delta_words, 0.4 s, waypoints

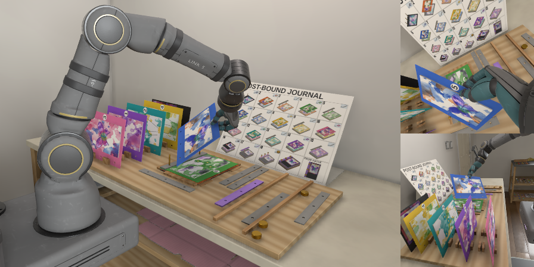R 54 244 952, -62 49 61, 72 67 19, 0, tips 14 36 104, 18 43 105, 7 44 104. Base. Camera 1254, 1 28 96, 100 -5 0

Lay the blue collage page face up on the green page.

R right 32 down 45 near 25 tipnear 2 cw 23 tipleft 24t504533480i497477486m497490494 B500500500
